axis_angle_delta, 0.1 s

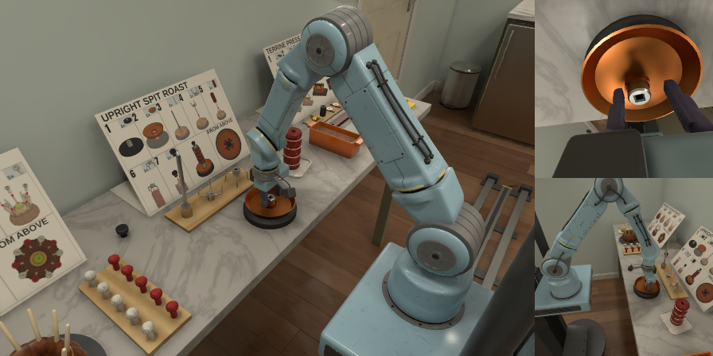R 501 -19 49, -1 1 -100, 0 -100 -1, 50. Base. Camera 5 611 722, 49 -63 -60, -78 -62 1

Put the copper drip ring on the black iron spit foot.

position: 0.7 0.8 3.7; rotation: -0.48 -0.79 0.39 0.1; gripper: 4.7
